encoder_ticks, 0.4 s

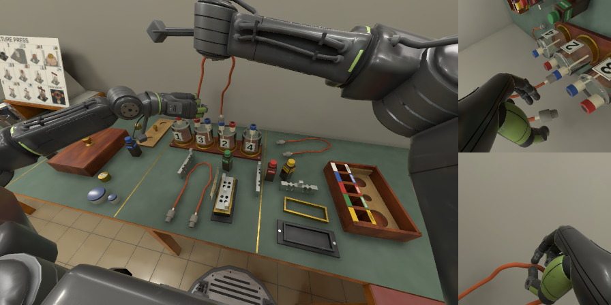R joints 116 -3 -88 76 36 -69 81, 590 169 411, 69 17 -71, 69 15 71, 0, tips 17 33 108, 19 51 109, 7 45 63, -10 43 56, -22 42 51. L joints 86 72 -79 112 85 -28 -80, 571 255 235, 95 4 -31, 1 99 17, 46, tips 15 -16 124, 24 -77 125, 6 -77 125, -10 -40 66, -21 -39 59. Torso joints 318. Base. Head 13 45. Camera 101 21 509, 69 15 -71, 22 -98 0
3366,2012,1048,2915,2456,1260,2967,0,17,33,108,19,51,109,7,45,63,-10,43,56,-22,42,51,3025,2872,1151,3325,3020,1733,1133,46,15,-16,124,24,-77,125,6,-77,125,-10,-40,66,-21,-39,59,318,0,0,2048,2191,2560

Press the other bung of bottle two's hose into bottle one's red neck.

3367,2012,1049,2917,2457,1259,2967,0,18,41,103,21,43,103,6,45,63,-10,43,56,-21,41,51,3025,2829,1152,3265,3044,1708,1103,34,15,-22,124,24,-69,125,6,-70,125,-10,-40,66,-21,-39,60,318,0,0,2048,2189,2560
